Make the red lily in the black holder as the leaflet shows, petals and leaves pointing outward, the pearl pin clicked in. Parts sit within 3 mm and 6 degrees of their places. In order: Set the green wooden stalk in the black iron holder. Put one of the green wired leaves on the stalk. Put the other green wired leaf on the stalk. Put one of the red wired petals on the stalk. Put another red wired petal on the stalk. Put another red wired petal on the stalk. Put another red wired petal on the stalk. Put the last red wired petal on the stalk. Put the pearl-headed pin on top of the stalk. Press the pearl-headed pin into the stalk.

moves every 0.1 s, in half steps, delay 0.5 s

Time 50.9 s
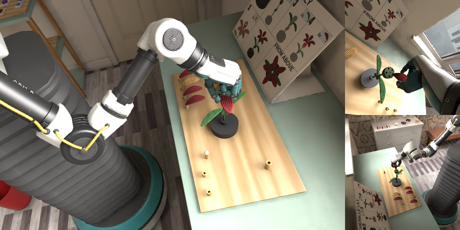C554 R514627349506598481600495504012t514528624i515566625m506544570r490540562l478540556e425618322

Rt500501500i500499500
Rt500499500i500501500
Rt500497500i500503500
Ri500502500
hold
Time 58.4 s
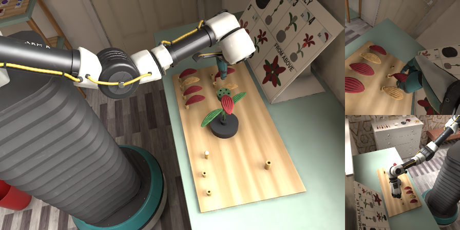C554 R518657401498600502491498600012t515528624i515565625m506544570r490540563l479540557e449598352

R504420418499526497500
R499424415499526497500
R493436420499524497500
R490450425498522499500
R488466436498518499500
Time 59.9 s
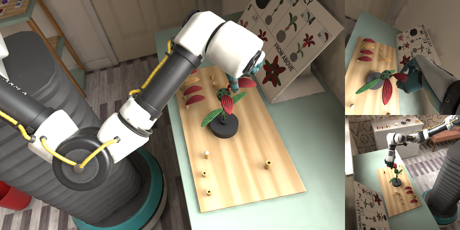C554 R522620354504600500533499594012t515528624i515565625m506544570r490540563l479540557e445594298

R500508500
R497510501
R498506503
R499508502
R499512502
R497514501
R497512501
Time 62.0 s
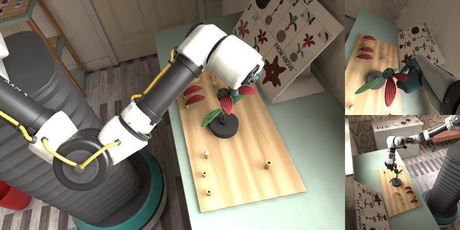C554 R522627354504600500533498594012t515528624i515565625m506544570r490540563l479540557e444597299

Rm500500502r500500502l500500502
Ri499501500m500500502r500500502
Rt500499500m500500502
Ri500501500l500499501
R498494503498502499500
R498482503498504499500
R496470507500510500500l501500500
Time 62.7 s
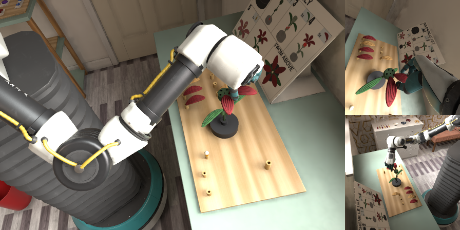C554 R522627354504600500533498594017t515525624i515569625m506544572r490540565l478540558e444597299

R494474513501524498500
R491488523498540499500
R487498529498550499500
R485500536498556499500
R485504536498558499500
R487504537499558497500
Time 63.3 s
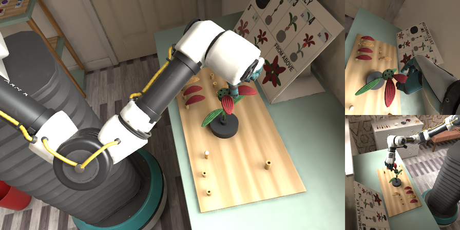C554 R522624355505600500536499593018t515524624i515570625m506543574r490540566l478539560e444596299

R488506535499558497500
R487510532498556499500
R487512532498556499500
R487514532498558499500
R486516534498562499500
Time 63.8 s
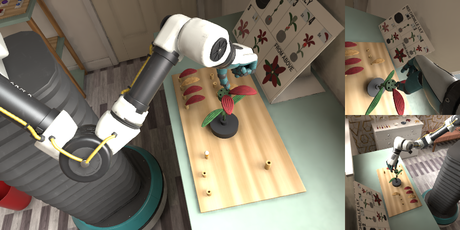C554 R519624362504600497571499570018t515524624i515570625m506543574r490540566l479539560e438607309

R485520533498564499500
R486524531499564497500
R487528529499566497500
R488532528498566499500
R488536528500566500500
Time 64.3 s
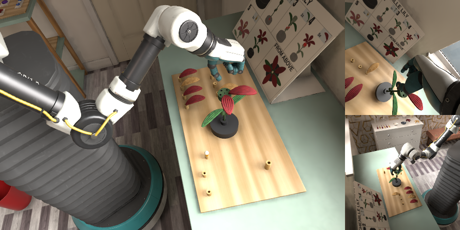C554 R517627370504600496596498527018t515524624i515570625m506543574r490540566l479539560e429617334

R490540524501564498500
R492542521501560498500
R492540514501552498500
R493536512503542499500
R493534512503532499500
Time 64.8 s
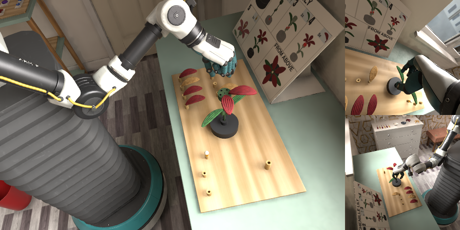C554 R514634377502600494595497470018t515524624i515570625m506543574r490540566l479539560e422617356

R493528512502522501500
R493516507
R496504502500504500500
R497498501
hold
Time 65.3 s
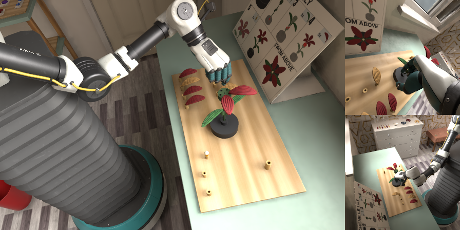C554 R512645382500600495570497429018t515524624i515570625m506543574r490540566l479539560e424612366

hold
B499503500
B497512501
B495526502
B492538502
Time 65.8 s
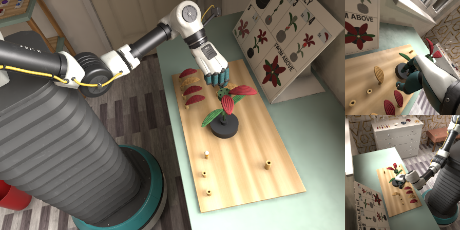C554 R511649383499600496562497422018t515524624i515570625m506543574r490540566l479539560e425610368

B490546502
B489549503
B490547503
B491540503
B493529502
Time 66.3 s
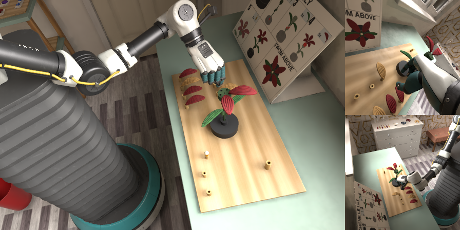C554 R507649388499600496562498422018t515524624i515570625m506543574r490540566l479539560e421610371

B496516501
R504500493
hold
hold
hold
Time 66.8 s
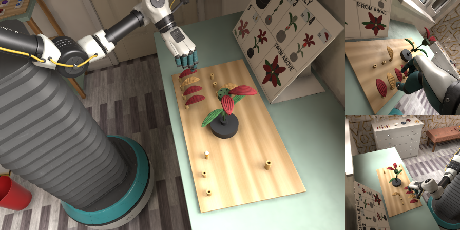C554 R488649407499600495563497423018t515524624i515570625m506543574r490540566l479539560e404610388

hold
R492496505500502500500
R495504504498510499500
R496512507498520499500
R493522515498532499500
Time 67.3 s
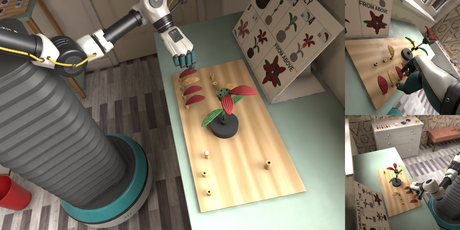C554 R488649407499600496563498423018t515524624i515570625m506543574r490540566l479539560e401610391

R491528523500540500500
R487526525500542500500
R487522525500542500500
R487516520500536500500
R490512517503530499500
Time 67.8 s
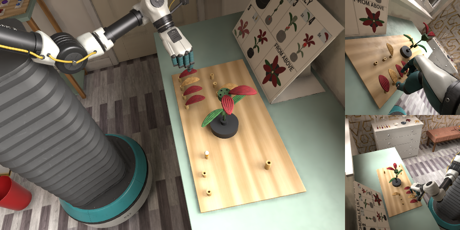C554 R487651409499600495556497417018t515524624i515570625m506543574r490540566l479539560e402609392

R491508511503520499500
R491506506503514499500
hold
R497498501500502500500
hold
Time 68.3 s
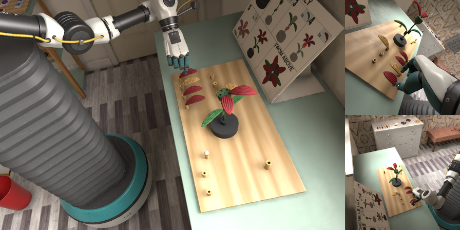C554 R484658414497600496524496403018t515524624i515570625m506543574r490540566l479539560e410598400

hold
hold
hold
hold
hold
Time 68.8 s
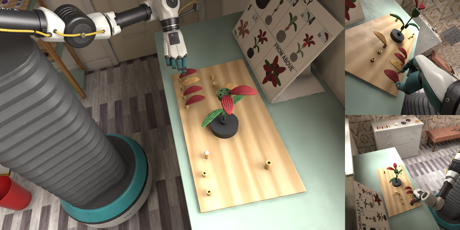C554 R483660415497600497515498401018t515524624i515570625m506543574r490540566l479539560e413594402

hold
R503506499499494497500
R507514500499492497500
R506522499499492497500
R502520501
R497518501
R497512501
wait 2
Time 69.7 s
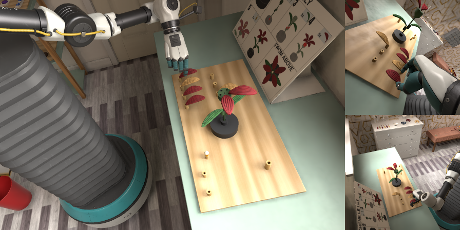C554 R485662415498600497519497402018t515524624i515570625m506543574r490540566l479539560e413594402

R497496501
hold
hold
Rt501504500i500496500
hold
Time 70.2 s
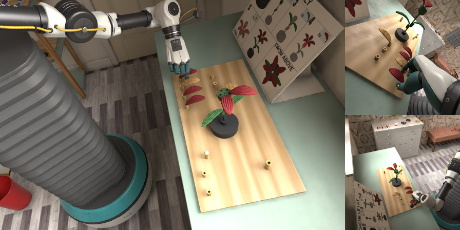C554 R485666415499600497520497402018t515524624i515570625m506543574r490540566l479539560e415591403

Rt500504500i499496500
Rt500501500i500499500
Rt500501500i500498500m500500499r500500499l500500499
Rt500502500i500497500m500500498r500500498l500500498
Ri500497499m500500497r500500497
Rt500503499i500497499l500500498
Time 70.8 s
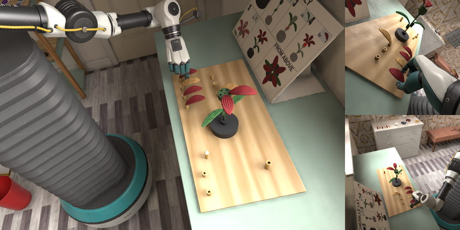C554 R485667415499600497520497402014t515527624i515567625m506543574r490540566l479539560e415591403

Rt500504499i500497499
Rr500501499
hold
R498494499t500503500
R498482499
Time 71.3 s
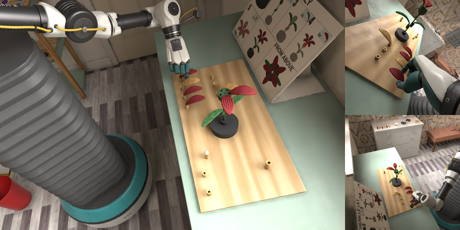C554 R485666415499600497520497402012t515527624i515566625m507543572r490540564l479539558e415591403

R498472499
R497466501
R496466500
R496476500
hold
hold
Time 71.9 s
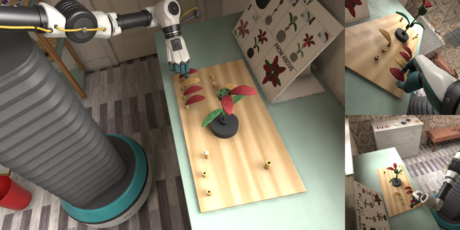C554 R485666415499600497520497402012t515528624i515565625m507544571r490541562l478539557e415592403

hold
R504482493501496498500
R514466481503490499500
R530450460503482499500
R544440440504472498500
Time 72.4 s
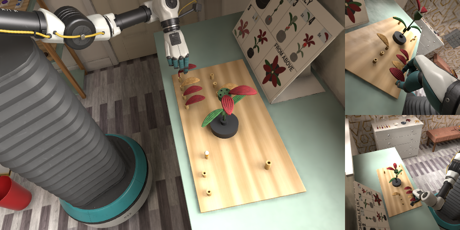C554 R485660415499600497520497402011t515528625i515565625m507544571r490541562l478539557e412595402

R553432422504464498500
R554428416505460496500
R556426412505456496500
R555428411504454498500
R554426409504452498500
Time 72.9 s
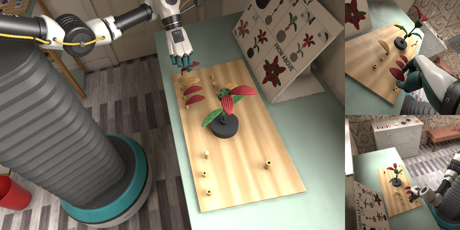C554 R490653410500600499529499404011t515528625i515565625m507544571r490541562l478539557e411599398

R552428412506454499500
R548432414506456499500
R545440422503460499500
R538452434503466499500
R531462446502472501500
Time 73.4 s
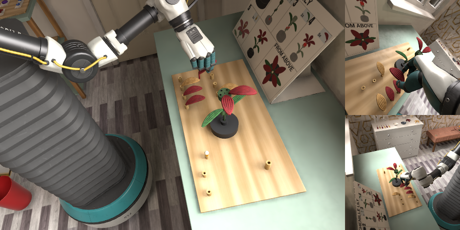C554 R504636388501600503562502421011t515528625i515565625m507544571r490541562l478539557e414607379

R519480462502480501500
R513492475503486499500
R505498489
R500496496
hold
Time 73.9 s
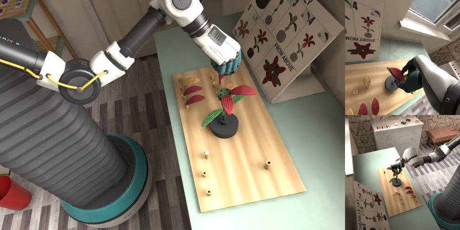C554 R516622369500600507585504448011t515528625i515565625m507544571r490541562l478539557e423604356

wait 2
R496498500498500499500
R494502499498498499500
R496506500498498499500
R497510501
R497516501
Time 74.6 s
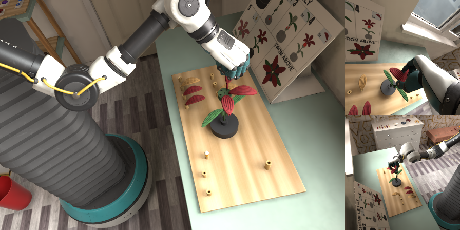C554 R519621364499600508589505455011t515528625i515565625m507544571r490541562l478539557e425601349

R494518501
R497514501
R497510501
hold
hold
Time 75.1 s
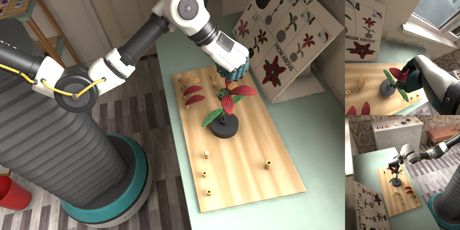C554 R519623364499600507590504456011t515528625i515565625m507544571r490541562l478539557e425602349

hold
R497496501
hold
hold
Rt500502500i500499500
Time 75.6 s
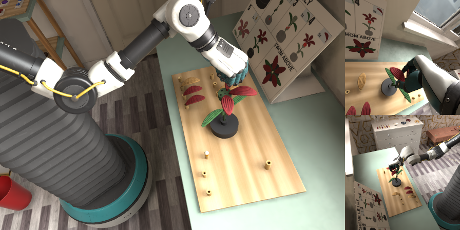C554 R519626364499600507590504456011t515528625i515565625m507544571r490541562l478539557e423603349

Rt500499500i500499500
Rt500498500i500502500
Rt500496500i500504500
hold
Ri500502500m500500501r500500501l500500501
Rm500500502r500500502l500500502
hold
Rm500500502r500500502
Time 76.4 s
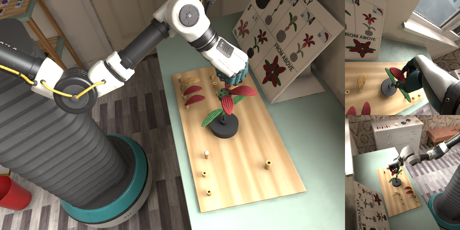C554 R519626364499600507590504456013t515527625i515566625m507544571r490541562l478539557e423603349

Rl501500501
hold
Rr500499501
hold
R497492501
R493476503
R488460509500504500500
R464458525497518501500
R436472543496534500500
R420508554496550500500
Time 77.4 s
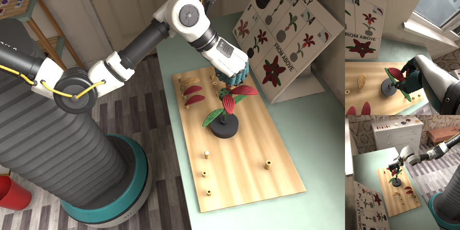C554 R519626364499600507590504456017t515524625i515569625m507543574r490540566l479539559e423603349

R416542556494560501500
R425572553495562504500
R435588552495562504500
R446596549494560506500
R452596551494554506500
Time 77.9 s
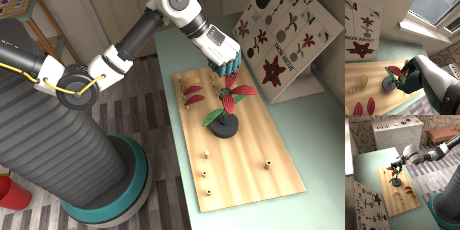C554 R513620368500600506584503446017t515524625i515569625m507543574r490540566l479539559e422605354

R462588547497546505500
R468578544498538503500
R477564537498528503500
R482554529500520504500
R490538517501512503500
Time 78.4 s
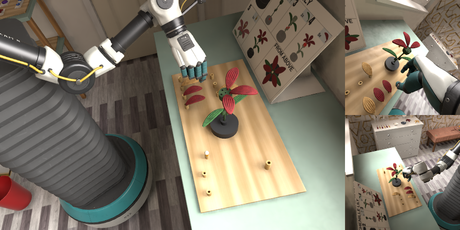C554 R496638381500600502545501411017t515524625i515569625m507543574r490540566l479539559e412611374

R494526510
R496512502
R497502501
hold
hold
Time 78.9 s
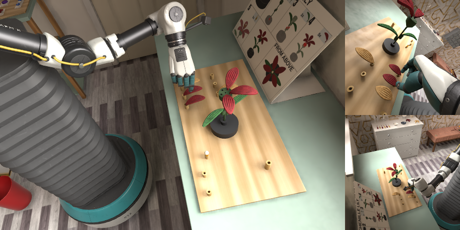C554 R489657391497600499515500401017t515524625i515569625m507543574r490540566l479539559e412606385

hold
R498506503498498496500
R500516504494498494500
R498522503
R499516502
R499508502
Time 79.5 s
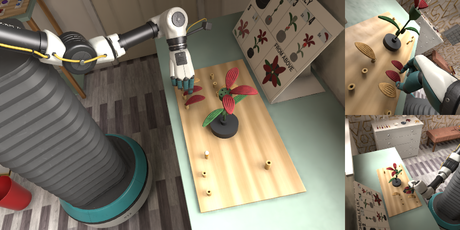C554 R488661393496600500513501401017t515524625i515569625m507543574r490540566l479539559e412605387

hold
hold
hold
Rt500505500i500496500
R496498500498500499500
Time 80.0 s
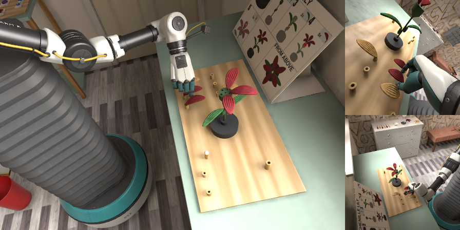C554 R488666393498600497514498401017t515524625i515569625m507543574r490540566l479539559e412605388

Ri500496500
Rt500503499r500500499
Rm500500498r500501498l500500499
Rt500504499i500497499l500500498
Rm500500498r500501498
hold
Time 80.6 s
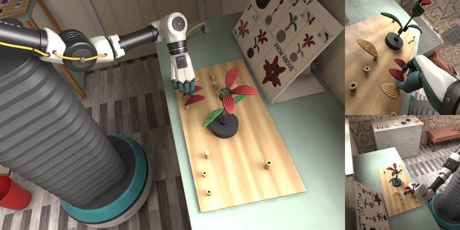C554 R488666393499600497514497401013t515527625i515567625m507543574r490540566l479539559e412605388

Rm500500499r500500499l500500499
R500492500
R500482500
R498470499
R496466500
